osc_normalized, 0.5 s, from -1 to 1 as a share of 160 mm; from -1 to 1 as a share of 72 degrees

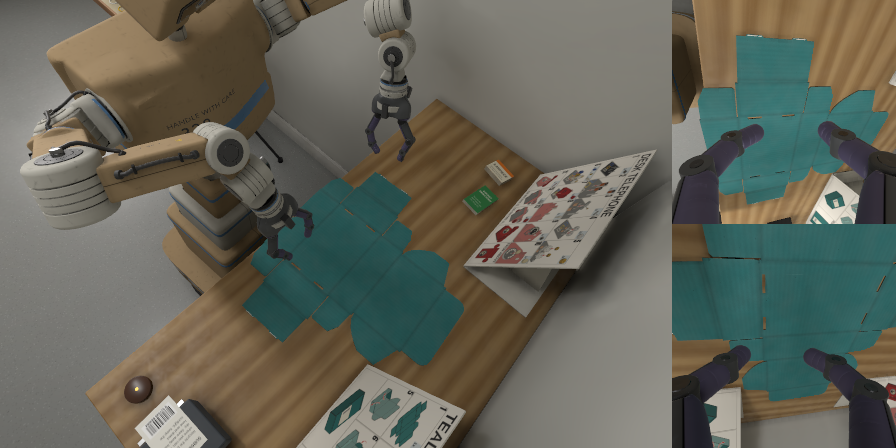R 453 -97 993, 32 20 -93, -4 98 20, 46, tips 0 -38 146, 0 25 147. L 452 219 1017, 27 -21 -94, 96 15 25, 48, tips 0 38 146, 0 -26 147. Base. Camera 694 -359 1755, -24 40 -88, 76 64 8

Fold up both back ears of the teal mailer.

[0.377, -0.230, -0.199, 0.060, -0.091, 0.002, 0.85, 0.000, 0.081, -0.016, 0.000, -0.081, -0.028, 0.311, -0.112, -0.224, -0.229, 0.058, 0.427, 0.72, 0.000, -0.078, -0.006, 0.000, 0.054, -0.015, 0.000, 0.000, 0.000]
